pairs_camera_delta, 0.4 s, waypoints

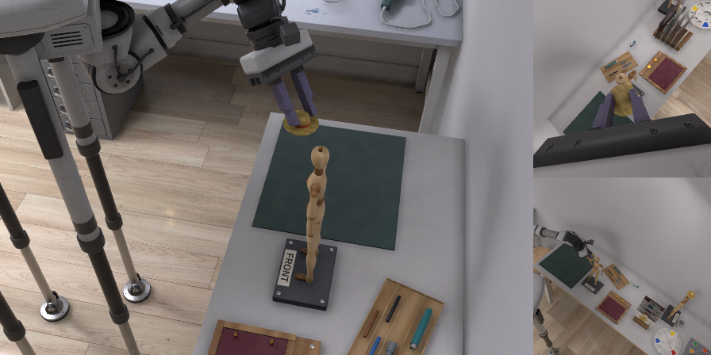R 55 -104 1006, 38 87 30, -76 48 -43, 27. Base. Camera 1098, -1 -67 -74

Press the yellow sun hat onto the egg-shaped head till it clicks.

position x=+0 y=+5 z=+3 rotation rx=-0.1 ry=+0.0 rz=-0.1 grip=-26 | base forward=+0 left=+0 turn_left=+0.0
